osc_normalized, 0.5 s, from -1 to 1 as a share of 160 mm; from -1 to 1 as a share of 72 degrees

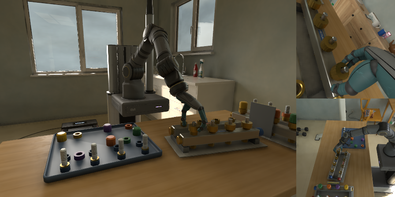R 596 28 93, -2 -1 -100, 92 38 -3, 48, tips 12 10 105, 21 70 105, 5 70 106. Base. Camera 1050 -328 307, -90 39 -21, 39 92 0

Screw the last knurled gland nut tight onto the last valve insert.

[-0.091, -0.174, 0.005, -0.004, 0.007, 0.052, -0.85, 0.000, -0.046, 0.001, -0.005, 0.027, 0.002, 0.000, 0.027, 0.004, 0.000, 0.000, 0.000]
